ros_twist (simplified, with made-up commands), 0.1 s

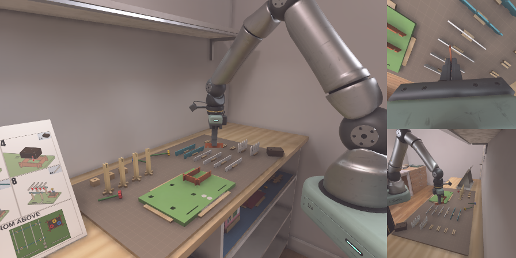R 300 -417 894, 0 -1 -100, -16 -99 1, 2. Base. Camera 521 447 1202, -15 -95 -27, -99 15 0

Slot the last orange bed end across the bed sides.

twist: {linear: {x: 0.098, y: 0.183, z: -0.008}, angular: {x: -0.03, y: 0.01, z: -0.98}}
gripper: {position: 0.000}
cmd_vel: {linear: {x: 0.000, y: 0.000}, angular: {z: 0.00}}
